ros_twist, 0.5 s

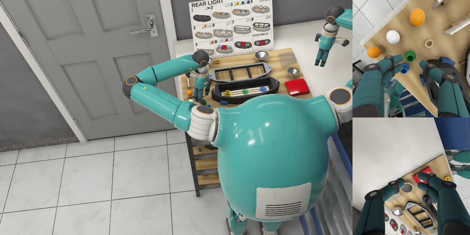R 404 -316 1042, 1 0 -100, -89 46 -1, 27, tips 0 -23 145, 12 21 147, -12 21 146. L 356 214 949, -1 0 -100, 80 -59 -1, 34, tips 0 26 146, 12 -25 147, -12 -25 147. Base. Camera -637 251 2099, 61 7 -79, -5 -99 -12

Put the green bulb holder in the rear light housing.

right_twist: {linear: {x: 0.000, y: 0.000, z: 0.000}, angular: {x: 0.00, y: 0.00, z: 0.00}}
right_gripper: {position: 0.027}
right_thumb: {thumb_x: 0.000, thumb_y: 0.000, thumb_z: 0.000}
right_index: {index_x: 0.000, index_y: 0.000, index_z: 0.000}
right_middle: {middle_x: 0.000, middle_y: 0.000, middle_z: 0.000}
left_twist: {linear: {x: 0.003, y: 0.001, z: -0.047}, angular: {x: -0.01, y: -0.02, z: 0.00}}
left_gripper: {position: 0.033}
left_thumb: {thumb_x: 0.000, thumb_y: 0.000, thumb_z: 0.000}
left_index: {index_x: 0.000, index_y: 0.000, index_z: 0.000}
left_middle: {middle_x: 0.000, middle_y: 0.000, middle_z: 0.000}
cmd_vel: {linear: {x: 0.000, y: 0.000}, angular: {z: 0.000}}
